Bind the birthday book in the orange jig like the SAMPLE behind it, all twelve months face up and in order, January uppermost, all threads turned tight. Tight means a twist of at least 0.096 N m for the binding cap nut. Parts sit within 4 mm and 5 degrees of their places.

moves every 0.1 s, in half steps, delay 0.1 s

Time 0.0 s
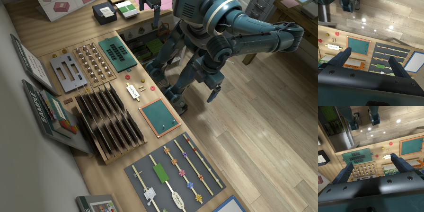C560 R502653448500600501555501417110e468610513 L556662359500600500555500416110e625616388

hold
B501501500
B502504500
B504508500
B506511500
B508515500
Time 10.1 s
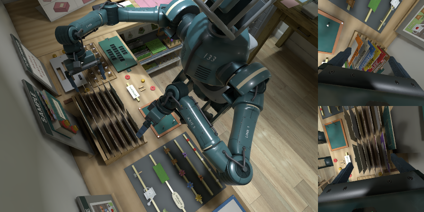C560 R446681371523594474417505445110e458654451 L505686328457587475445453431110e571652281

L489486537473520508500e454460523
L494490528478516507500e465462522
L496492520484514505500e476472519
L497494514487510502500e482482513
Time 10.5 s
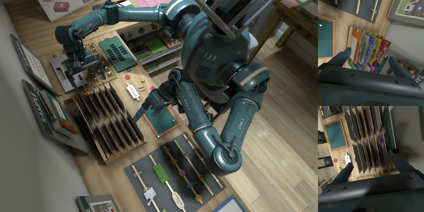C560 R446681371523594474417505445110e458654451 L503683337447577465439437452110e561642286

L498496508495504502500e489492508
L500500504497502501500e496494503
L500500500e500498500
hold
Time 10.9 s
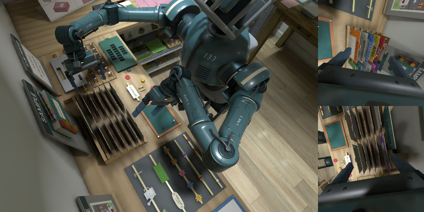C560 R446681371523594474417505445110e458654451 L502683339444574463438433459110e558640288

hold
R501504498500500500492
R501506498500500500479
R501510498 L501500498
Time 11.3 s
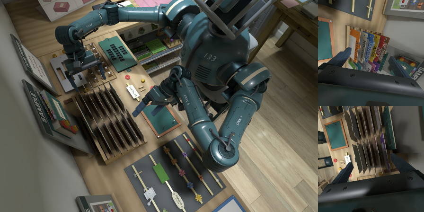C560 R446681371523594474417505445109e458654451 L502682339444574463438433459110e558640288

R501512498502500501475 L502498496
R501512498 L502498496
R504512497500500500479 L502498496502500501500
R503514499 L503498495
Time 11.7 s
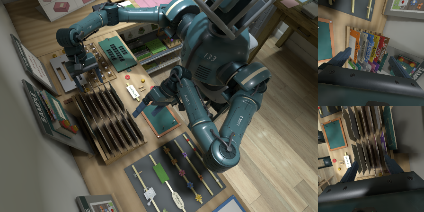C560 R447683371523594475417505445074e458655451 L503682338444574463438433459110e559640288

R503514499500500500481 L501498494
R501512498 L501498494
R502512496500500500481 L503498495
R502514496 L503498495
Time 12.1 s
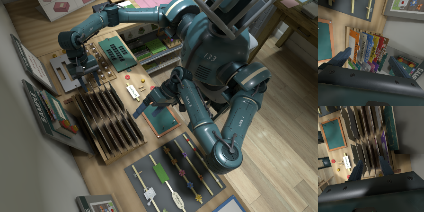C560 R447686371523594475417505445047e458657452 L503682337444574464438433459110e561640287

R503516499500500500481 L503498495
R503520499
R503530499500500500492 L501500498
R504552502499500502500 L499500497
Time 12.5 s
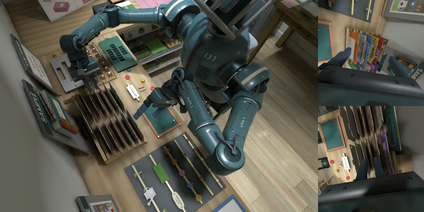C560 R448690370523594475417505445019e458658452 L504681336444574464438433459110e562640286

R505566503497500505500
R507556504496500507500
R504532505495500504484
R504514502
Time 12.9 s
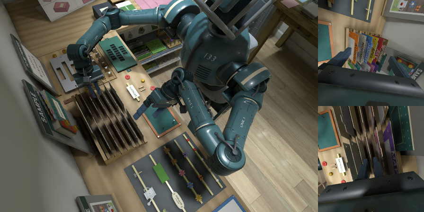C560 R449702371520594473417502445016e459664455 L504681336444574464438433459110e562640286

R502504501
hold
hold
R498490499
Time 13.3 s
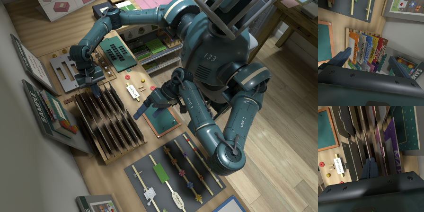C560 R449703371519594472417501445000e460665457 L504681336444574464438433459110e562640286

R498474499
R498436499
R501400498500500500500
R507380495505500496500
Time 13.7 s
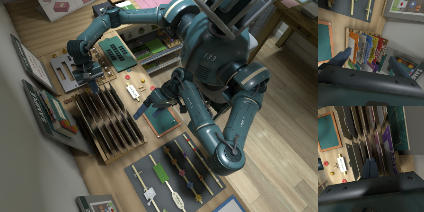C560 R449694371520594472417501445000e459662456 L503681336444574464438433459110e562640286

R519384485508500489500
R551428464517500473500 L501500498
R582480444527500458500e503470406
R595508433531500451500e510470401 Le501504498
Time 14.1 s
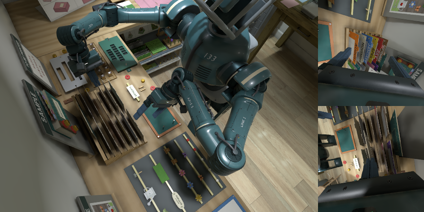C560 R457674366533592481418518446000e458652445 L504681336444574463438433459110e562640286

R596514431532500449500e519488397
R595516433532500449500e527502394
R591516436530500453500e534508398
R574510447525500461500
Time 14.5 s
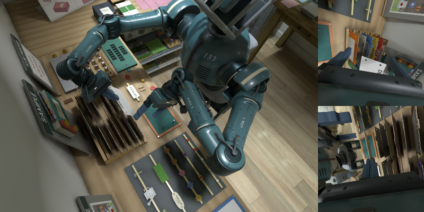C560 R478677351566575503433560456000e462649423 L504681335444575464438433459110e562640286

R550506466517500473500
R526504482508502486500
hold
hold
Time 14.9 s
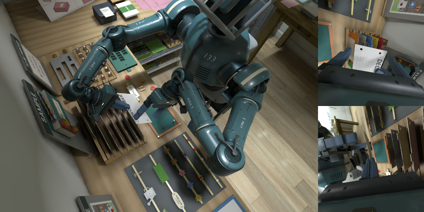C560 R487678344577563510444575464000e468651409 L504681335444574464438433459110e562640286

R500500500
hold
hold
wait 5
L495510493
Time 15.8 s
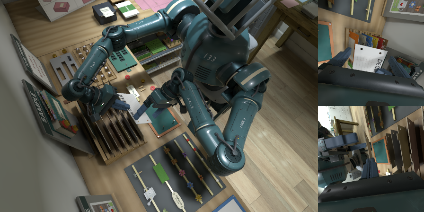C560 R487678344577563509444574463000e468651409 L504681335444574464438433459110e563640286

L490520485e510504494
L490520485498502499500
L492512493497502501486
L496508498500500500500
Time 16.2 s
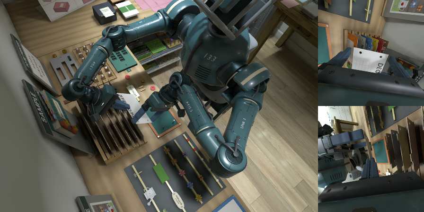C560 R487678344577563509444574463000e468651410 L502685333444574463437433460110e564641285

hold
L500500500
R499500502500500500516
L500500500500500500496
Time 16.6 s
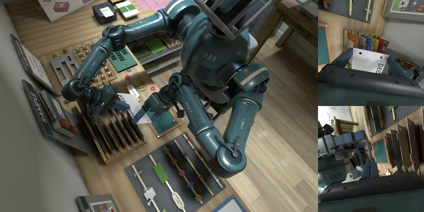C560 R487678344577563510444574464001e468651409 L502685333444574463438433460100e564642285

hold
hold
R498498499 L502502501
R488490498499500502500 L514516508501500498500
R478486495496498507500 L531534519503500495500
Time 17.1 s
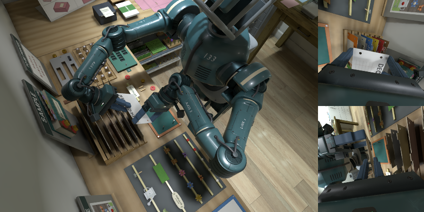C560 R486678345577563510444574464016e468651410 L502685333444574463438433460100e564642285

R483502493486498522500 L551556527513500480500
R496522491477500535500 L568576534524500463500
R502532492473500542500 L574582535529500454500
R505532491472500544500 L576582536530500453500
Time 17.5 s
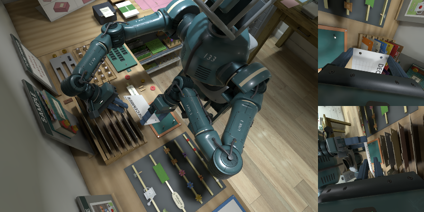C560 R484679343567575503434561456016e467648413 L512697339456585471429447454100e564648284

R506532489472500544500 L577582535531498451500
R503536490472500544500 L574576535529498454500
R503548490474500540500 L557558529523500465500
R504558493477500535500 L538538518515500476500
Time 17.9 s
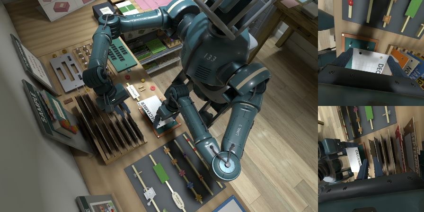C560 R485687341539591485419526447016e462647423 L528715347489599492417486446100e568659283

R505556496486500522500 L519518508508500489500
R504546500 Le503496499
R502526501 L500500500
hold
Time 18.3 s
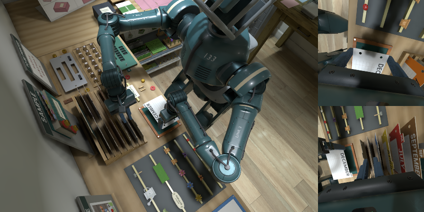C560 R486698340523594475417505445016e461651427 L534720349499600500416500445100e570662283

hold
hold
hold
R502514501 L501508503
R502530501499500502500 L500520504499500497500
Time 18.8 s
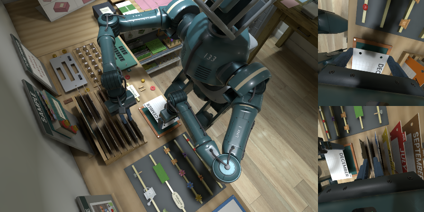C560 R486699340523594475417506445016e461651427 L534720349499600500416499445100e570661283

R504538502498500504500 L500530504
R505538503495500504500 L499536502500500500500
R504530505495500504500 L500540500
R503520504497500505484 L500538500500500500510
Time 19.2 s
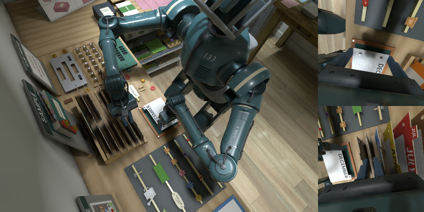C560 R487707341521594473417502445016e461655428 L534727350500600500416500445100e569665284

R502510501 L500524500
L500508500
hold
R500498500 L500496500
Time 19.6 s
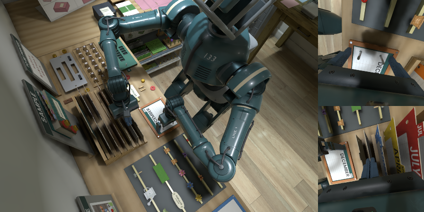C560 R487709341519594472417500445000e460656429 L534731350500600500416500445110e570668285

R500490500 L500480500
R500472500 L498460499499500502500
R500438500 L495432497497500505500
R498404499501500498500 L489408494494500511500
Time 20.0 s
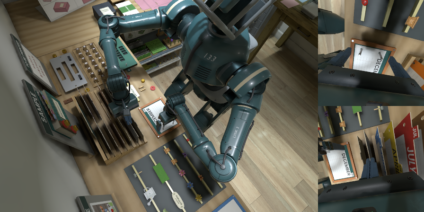C560 R487705341519594472417501445000e460654429 L533725350499600499416499445110e569666284

R498382499504500493500 L474400488486500522500
R501384503508500486500 L458400482478500532500e475428505
R502422505518500471500 L448402479475500539500
R502464508527500458500 L443402479474500540500
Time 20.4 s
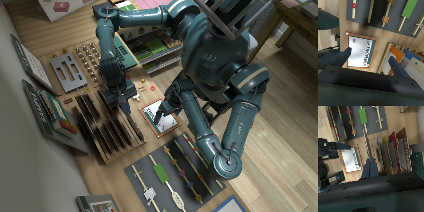C560 R487681341526594476417509445000e461644427 L526703347481597487419477447110e566653284

R502490508531500451500 L440402477473500542500
R501500510532500449500 L438406476473500542500e491418513
R501502510531500451500 L439428470477500538500e504430509
R500502509529500454500 L445460463482500529500
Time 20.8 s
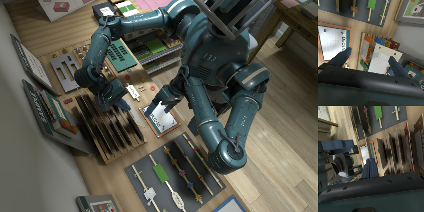C560 R487678343559581498428551453000e464647418 L513682341452582468431443455110e562637286

R499502506524500463500 L454494466489500517500
R500500504517500473500 L466514475
R499500502509500487500 L483514489
R499500502
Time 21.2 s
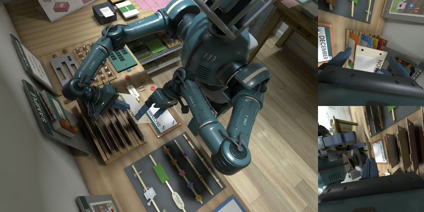C560 R487678345577563509444574463000e468651410 L505681335444574463438433459110e564635286

hold
R500500500
hold
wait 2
L490510497
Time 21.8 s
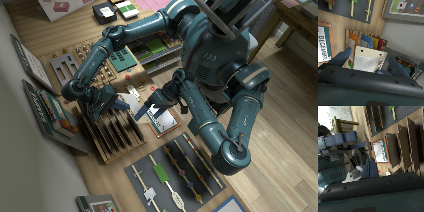C560 R487678345577563510444575463000e468651409 L504681335444574463438433459110e564635286

L481518492
L484518491500502500500
L491510495500502500486
L496506498
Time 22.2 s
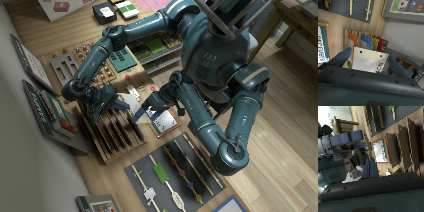C560 R487678345577563510444574463000e468651409 L502684333444574463438433460110e564637286

hold
hold
R500500500500500500516
hold
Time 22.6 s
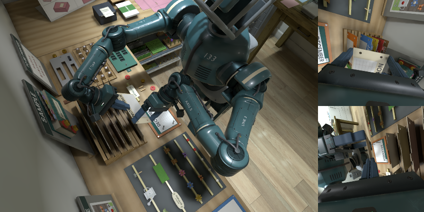C560 R487678345577563510444574463000e468651409 L501685333444574464438433460100e564637285

hold
hold
R497498501 L502502501
R484490500499500502500 L514514508501500498500
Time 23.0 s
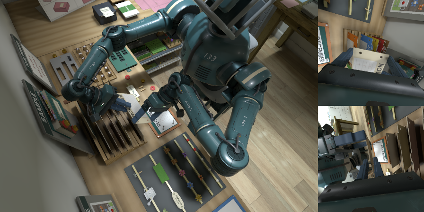C560 R487678345577563510444574463016e468651409 L501685333444574464437433460100e564638285

R467484507494500506500 L532532517504500493500
R450498530487500520500 L551556527513500480500
R438520555479500534500 L567576536524498463500
R433530569473500542500 L573584537529498454500e508538493
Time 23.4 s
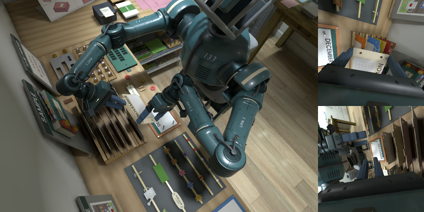C560 R480677347572569507439568460016e466649413 L508692337450580467433440457100e563641285

R431530569472500544500 L578584537530500453500
R432528568472500544500e476496621 L578580537529500454500
R434530569472498544500e486496622 L572574534528500456500
R434538569473498542500 L557560529524498463500
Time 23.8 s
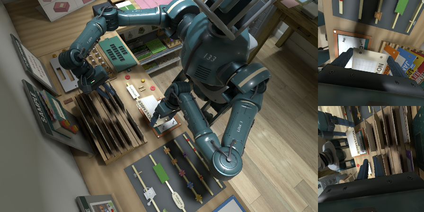C560 R465684362547588490422536449016e458648438 L524710345480597487419476447100e565651284

R443546560478500536500 L540540519516500475500
R468548535488500523500 L520518509508500489500
R491544513
R500528500 L500500500500500500500
